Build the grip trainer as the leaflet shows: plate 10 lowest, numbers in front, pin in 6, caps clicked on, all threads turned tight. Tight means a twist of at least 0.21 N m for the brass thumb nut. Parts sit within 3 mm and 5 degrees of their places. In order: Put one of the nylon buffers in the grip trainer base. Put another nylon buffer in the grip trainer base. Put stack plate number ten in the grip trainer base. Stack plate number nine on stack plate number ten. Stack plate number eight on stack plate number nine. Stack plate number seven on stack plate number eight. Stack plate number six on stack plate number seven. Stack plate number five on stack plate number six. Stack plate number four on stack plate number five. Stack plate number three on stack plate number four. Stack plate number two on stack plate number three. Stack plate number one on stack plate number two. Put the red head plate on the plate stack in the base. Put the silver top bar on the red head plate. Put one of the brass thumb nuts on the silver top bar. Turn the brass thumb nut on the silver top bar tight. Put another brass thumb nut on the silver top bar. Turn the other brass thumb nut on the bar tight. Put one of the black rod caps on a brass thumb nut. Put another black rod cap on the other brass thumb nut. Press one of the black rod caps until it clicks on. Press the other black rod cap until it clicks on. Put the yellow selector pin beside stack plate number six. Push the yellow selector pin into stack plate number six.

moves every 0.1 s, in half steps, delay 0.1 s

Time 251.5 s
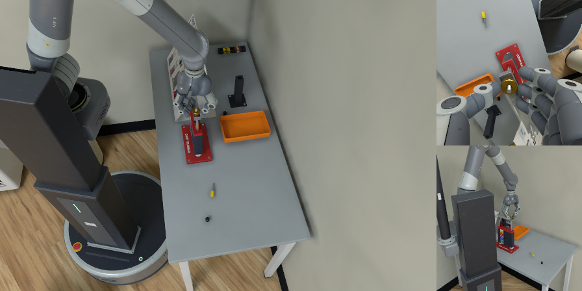C557 R489729440500600500404500527027t500474676i530522678m500524678r470522678e422588426

R500500500500502500500t500503499i500501500m500499500r500500499
R500500500500532500500t500507498i500499499m500498499r500499499
R500500500500576500500m500497499r500498499
R498500500500600500500t500507498i500497499m500496499r500498500
R498502500500604500500i500498500r500498500
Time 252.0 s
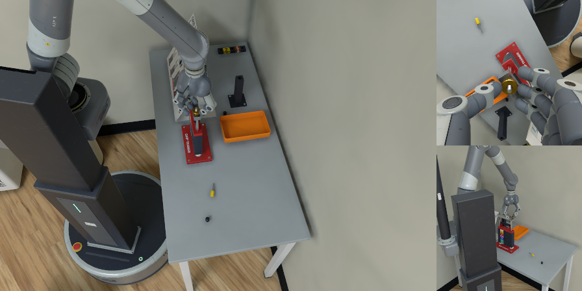C557 R489729440500600500421500561024t500476675i530521677m500524678r470521677e422588428

R498502498500604500500t500502500i500500501m500497500r500500501e502500508
R498502500500604502500
R496502501500604502500
R498502500500604500500m500498499
R496504501500604500500t500501500m500499500
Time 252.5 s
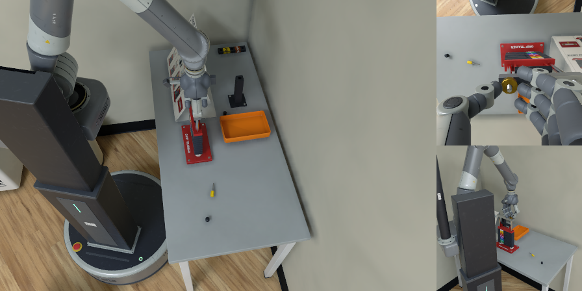C557 R489728440500600500509500600024t500476676i530521678m500523678r470521678e421588431

R498502502500602500500t500500499m500501500
R500502502500572500500t500499500i500502500m500502500r500502500
R500502502500530500500t500498500i500503500m500502500r500503500
Rt500499500
Rm500500499
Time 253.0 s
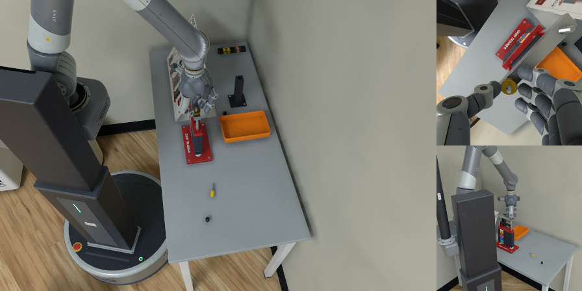C557 R489729440500600500566500575028t500474676i530523678m500526678r470523678e421588433

R500500500m500499500
R507502495
R516504487
R514504487t500500499
hold
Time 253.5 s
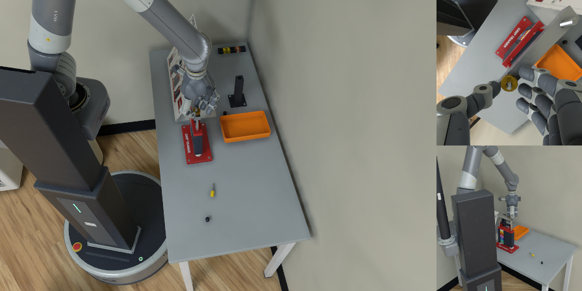C557 R491730438500600500566500575028t500474675i530524678m500525678r470524678e423589433

R500500500t500499500i500501500r500501500
Rt500500501i500499500m500498500r500499500
Rt500503501i500496500m500495500r500496500
Rm500495500
Rt500505500i500496500m500495500r500496500
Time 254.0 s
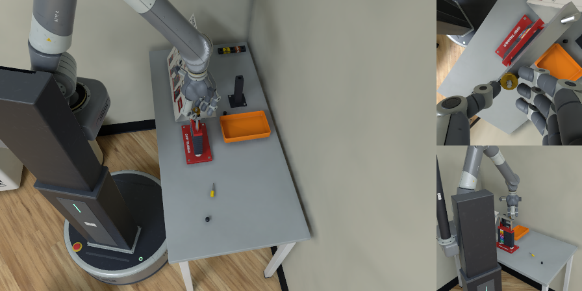C557 R491730438500600500566500576023t500475676i530521678m500521678r470521678e423589433

Rt500505500i500496500m500495500r500496500
Rt500499500i500496500m500499500r500496500
Ri500496500m500500499r500496500
Rt500499499i500496500r500496500
Ri500496500r500496500
Ri500499500r500496500
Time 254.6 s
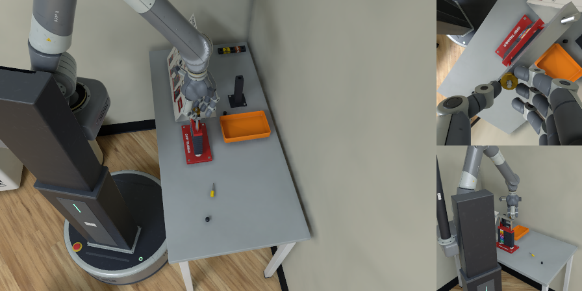C557 R491730438500600500566500576023t500475676i530516678m500521678r470515678e423589433

Ri500501500r500496500
Ri500501500r500496500
Rr500495500
Rr500495500
Rt500507498i500496499m500497499r500498499
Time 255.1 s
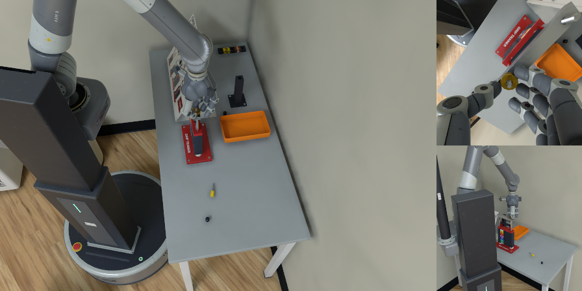C557 R491730438500600500566500576023t500475676i530516678m500521678r470509678e423589433

Rt500518493i500490496m500491497r500493496
Rt500526489i500485494m500486495r500490494
R500500498500512500500m500486495
R498498498500526500500t500525488i500484493m500483494r500492496
R498498500500534500500t500525488i500483493
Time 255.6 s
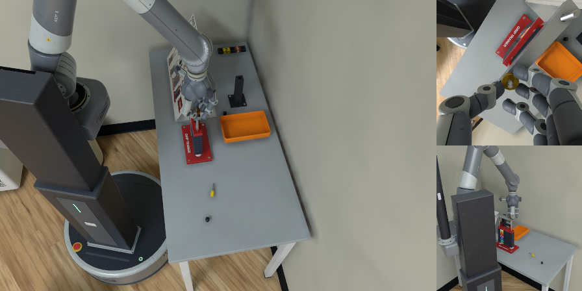C557 R491730438500600500572500569017t500480674i530514678m500520678r470498672e423589433

R498498498500538500500m500482493r500497499
R498498500500538500500r500499500
R498500500500538500500t500523489m500481493
R498500500500540500500
R500500500500540500500
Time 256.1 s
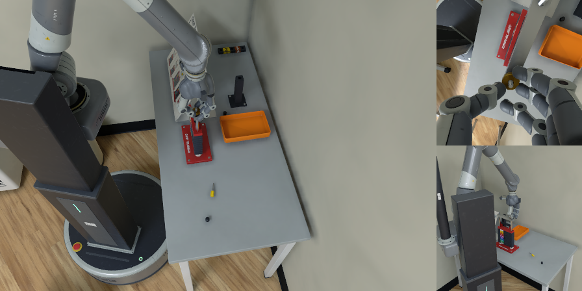C557 R490729437500600499591500541015t500483673i530513677m500521678r470496671e422588435

R500502500502540500500t500520491m500479492
R498506498502540500500t500517493i500488495m500483494r500500501
R498508498500540500500
R498508498500542498500t500518492i500488495m500482494r500499500
R498508498500542498500
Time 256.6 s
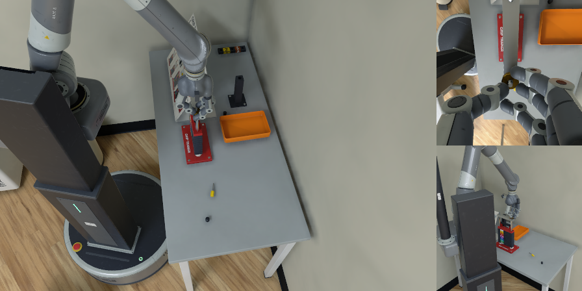C557 R489729437500600500600500508010t500488671i530510677m500521678r470496672e421588436

R498508498500542500500
R500508498500532500500
R501510496
hold
hold
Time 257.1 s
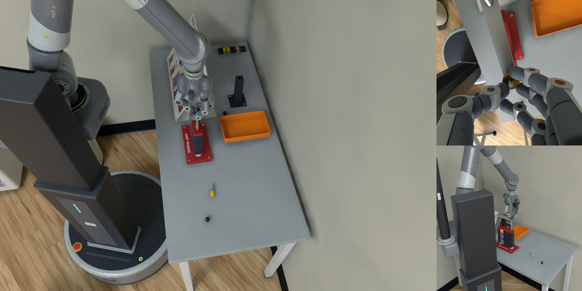C557 R488728438499600500599501489010t500488671i530509677m500522679r470495672e421588437

R501510496500518498500
R499510496500530498500
R499510496500536498500e502502498
R499510496500536498500
R499510496500534498500
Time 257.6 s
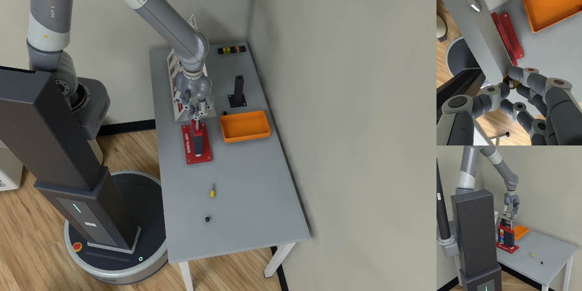C557 R488728438499600500595500468010t500489671i530506676m500522679r470495672e420588437

R499510496500530498500
R501510494500520500500
R501510494
R501510494500506498500
hold
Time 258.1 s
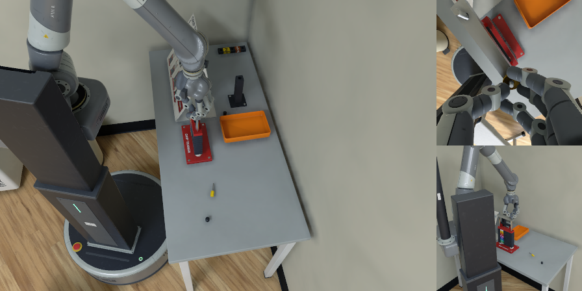C557 R487728438500600500590500457011t500489671i530505676m500523679r470495672e419588437

hold
hold
Rt500509496i500500498m500485494r500507502
Rt500494502i500513501m500496497r500521505
Rt500483505i500519502m500503499r500525505
Rt500480506i500521503m500504500r500523504
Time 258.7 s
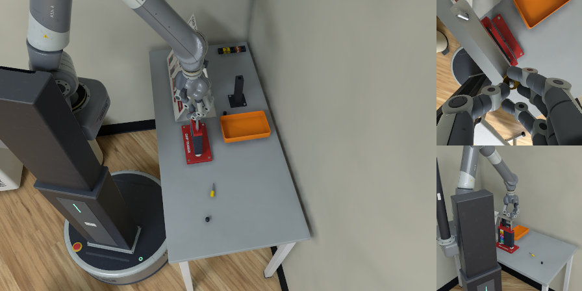C557 R487728438500600500590500456012t500488670i530507674m500524678r470506675e419588437

Rt500478506i500522503r500516502
Rt500483504i500509501
Rt500495501i500503501m500501500
R500500500t500502500
R506496509i500498500
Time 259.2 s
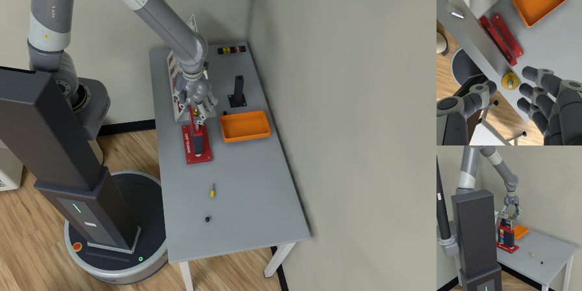C557 R487730437500600500589500455037t500466677i530528678m500527678r470526678e420588438

R510492518i500499500
R507494515
hold
hold
hold
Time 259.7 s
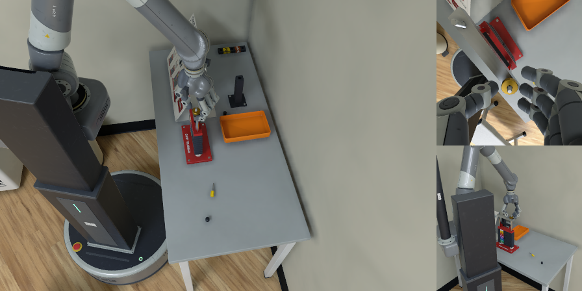C557 R489728440500600500589500455034t500470676i530527678m500527678r470527678e420588438

R500498500500486500500
R500496500500468500500
R500498500500452500500
R500500502500444500500t500505500i500495500m500495500r500496501
R500504500500450500500t500506500
